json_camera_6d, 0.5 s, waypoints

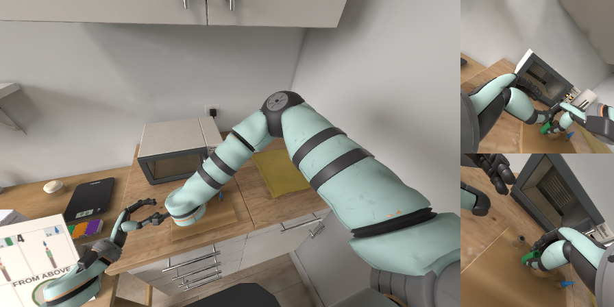R -141 176 541, -3 71 70, -22 -69 69, 12, tips 13 27 105, 19 52 104, 3 52 103. L -226 162 451, 84 -29 46, 54 56 -63, 33, tips 13 -16 104, 18 -62 106, 4 -62 105. Base. Camera 672, 2 -75 -66
{"right": {"position": [-0.141, 0.176, 0.541], "rotation": [-0.976, 0.128, -0.179, -0.217, -0.690, 0.690], "gripper": 0.012, "thumb": [0.013, 0.027, 0.105], "index": [0.019, 0.052, 0.104], "middle": [0.003, 0.052, 0.103]}, "left": {"position": [-0.226, 0.162, 0.451], "rotation": [0.078, -0.773, -0.629, 0.539, 0.564, -0.626], "gripper": 0.033, "thumb": [0.013, -0.016, 0.104], "index": [0.018, -0.062, 0.106], "middle": [0.004, -0.062, 0.105]}, "base": [0.000, 0.000, 0.000]}

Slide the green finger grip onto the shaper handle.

{"right": {"position": [-0.141, 0.164, 0.530], "rotation": [-0.976, 0.128, -0.179, -0.217, -0.690, 0.690], "gripper": 0.000, "thumb": [0.013, 0.037, 0.103], "index": [0.018, 0.049, 0.103], "middle": [0.004, 0.048, 0.102]}, "left": {"position": [-0.226, 0.162, 0.451], "rotation": [0.079, -0.773, -0.629, 0.539, 0.564, -0.626], "gripper": 0.033, "thumb": [0.013, -0.016, 0.104], "index": [0.018, -0.062, 0.106], "middle": [0.004, -0.062, 0.105]}, "base": [0.000, 0.000, 0.000]}
